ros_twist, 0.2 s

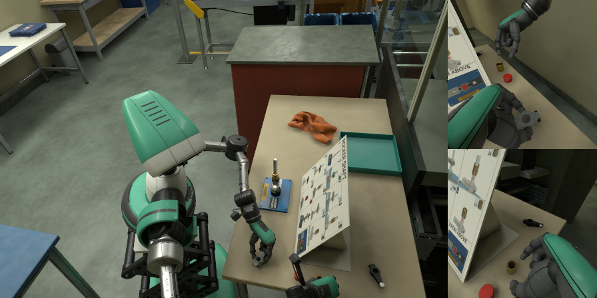R 525 -378 912, -1 50 -87, 100 0 -1, 26, tips 15 19 124, 15 75 126, 6 44 74, -10 41 66, -21 39 59. L 358 -244 872, -30 -40 -87, -80 60 0, 13, tips 15 -27 124, 16 -67 125, 7 -44 66, -10 -40 58, -21 -41 54. Base. Camera 293 -817 1922, 0 75 -66, 99 -10 -12

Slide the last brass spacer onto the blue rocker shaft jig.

right_twist: {linear: {x: 0.000, y: 0.000, z: 0.000}, angular: {x: 0.00, y: 0.00, z: 0.00}}
right_gripper: {position: 0.026}
right_thumb: {thumb_x: 0.000, thumb_y: 0.000, thumb_z: 0.000}
right_index: {index_x: 0.000, index_y: 0.000, index_z: 0.000}
right_middle: {middle_x: 0.000, middle_y: 0.000, middle_z: 0.000}
right_ring: {ring_x: 0.000, ring_y: 0.000, ring_z: 0.000}
right_little: {little_x: 0.000, little_y: 0.000, little_z: 0.000}
left_twist: {linear: {x: 0.046, y: 0.081, z: 0.114}, angular: {x: 0.01, y: 0.01, z: 0.09}}
left_gripper: {position: 0.000}
left_thumb: {thumb_x: 0.000, thumb_y: 0.000, thumb_z: 0.000}
left_index: {index_x: 0.000, index_y: 0.000, index_z: 0.000}
left_middle: {middle_x: 0.000, middle_y: 0.000, middle_z: -0.008}
left_ring: {ring_x: 0.000, ring_y: 0.000, ring_z: 0.000}
left_little: {little_x: -0.002, little_y: -0.006, little_z: -0.005}
cmd_vel: {linear: {x: 0.000, y: 0.000}, angular: {z: 0.00}}
